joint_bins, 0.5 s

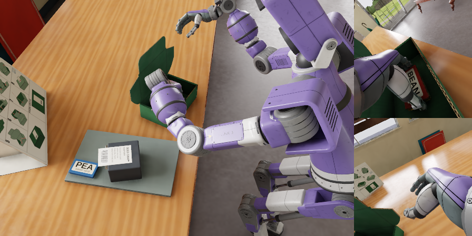R joints 69 24 10 90 56 -80 35, 648 -248 968, 21 79 -58, 97 -26 -1, 46, tips 15 16 125, 21 78 125, 4 77 126, -12 78 122. L joints 84 16 -49 72 75 -78 -53, 559 -3 781, 0 0 -100, 0 100 0, 94, tips 15 7 124, 21 -102 125, 4 -101 125, -13 -101 122. Torso joints 350. Base. Camera 89 860 1737, 32 -61 -73, -88 -48 2

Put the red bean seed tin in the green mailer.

128 128 128 128 128 128 128 122 128 128 128 128 128 128 128 128 128 128 128 128 128 128 128 128 128 128 128 255 128 133 127 128 124 126 128 125 128 128 125 128 128 128 128 128
